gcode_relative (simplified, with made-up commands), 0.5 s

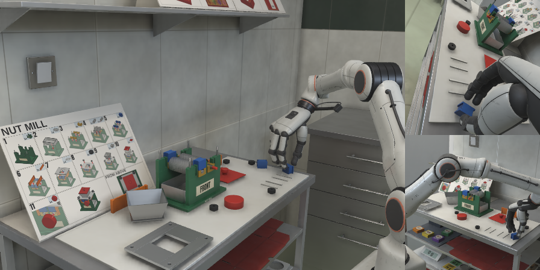R 589 -277 50, 0 1 -100, 25 97 1, 31, tips 22 41 176, 33 93 178, 9 93 178, -14 57 94, -30 55 85. Base. Camera -190 907 530, 69 -67 -27, -69 -72 2

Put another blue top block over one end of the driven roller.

G91 G1 X0.3 Y-0.4 Z-8.2 A0.0 B0.0 C0.0 S29.5
M100 (thumb) 0.1 2.0 0.0
M100 (index) 0.0 -3.0 0.0
M100 (middle) 0.0 -2.0 0.0
